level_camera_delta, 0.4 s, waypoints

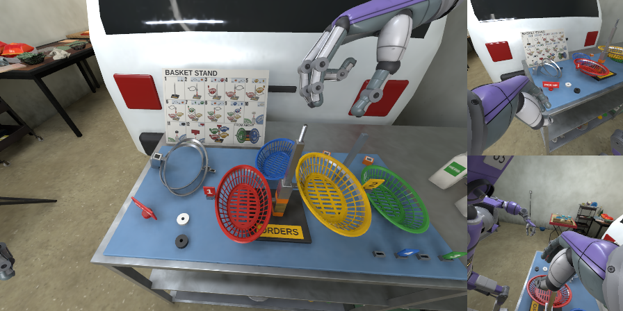R 136 107 215, -21 87 -44, -97 -14 19, 41, tips 15 19 124, 23 75 126, 7 74 125, -10 40 66. L -368 325 58, 49 87 -8, -15 0 -99, 15, tips 15 -32 125, 24 -61 125, 7 -62 125, -10 -40 66. Base. Head -11 44. Camera 1273, 0 69 72, 100 0 0

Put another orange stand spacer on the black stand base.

R546512507488549488501t500500500r500500499 L500500500500500500499t500500500i500500500m500501500r500500500 B500500500
